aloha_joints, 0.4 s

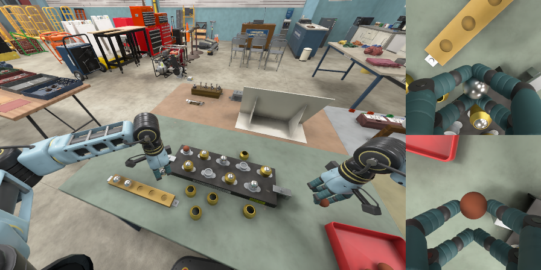R joints 113 87 -117 123 -92 85 115, 376 -353 960, 1 1 -100, -19 98 0, 25, tips 19 -20 130, 19 21 131, -19 6 126, -19 -6 126. L joints 72 60 -75 125 -98 95 100, 389 201 959, 0 0 -100, 80 60 0, 0, tips 21 5 128, 19 -7 129, -19 -4 129, -19 9 130. Torso joints 715. Base. Camera 135 10 1420, 72 10 -69, 14 -99 0
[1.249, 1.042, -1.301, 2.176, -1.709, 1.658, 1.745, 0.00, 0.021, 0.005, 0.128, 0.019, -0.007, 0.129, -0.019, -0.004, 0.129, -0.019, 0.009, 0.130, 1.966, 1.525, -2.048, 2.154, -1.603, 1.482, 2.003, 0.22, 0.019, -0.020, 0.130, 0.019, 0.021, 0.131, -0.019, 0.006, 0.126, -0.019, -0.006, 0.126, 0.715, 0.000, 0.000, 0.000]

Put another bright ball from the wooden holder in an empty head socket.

[1.303, 0.692, -1.347, 1.965, -1.746, 1.694, 1.878, 0.00, 0.019, -0.009, 0.120, 0.019, 0.020, 0.112, -0.019, 0.021, 0.111, -0.019, -0.019, 0.112, 2.029, 1.940, -2.007, 2.147, -1.712, 1.653, 1.787, 0.09, 0.019, -0.005, 0.125, 0.019, -0.005, 0.120, -0.019, -0.003, 0.121, -0.019, 0.002, 0.122, 0.715, 0.000, 0.000, 0.000]
